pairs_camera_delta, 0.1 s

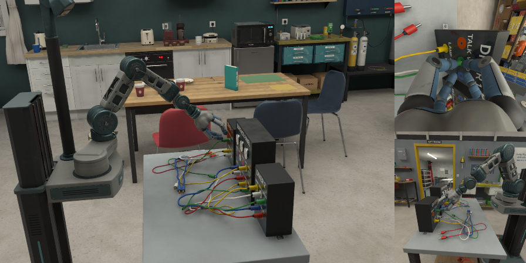R 120 10 1963, 75 58 32, 55 -29 -78, 26, tips 0 -22 158, 22 0 158, 0 22 158, -24 0 158. Base. Camera 862, -3 -94 -35

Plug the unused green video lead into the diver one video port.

position x=-18 y=+16 z=+2 rotation rx=+0.2 ry=+1.2 rz=-2.0 grip=-10 thumb thumb_x=+0 thumb_y=+6 thumb_z=+0 index index_x=-7 index_y=+0 index_z=+0 middle middle_x=+0 middle_y=-6 middle_z=+0 ring ring_x=+6 ring_y=+0 ring_z=+0 | base forward=+0 left=+0 turn_left=+0.0
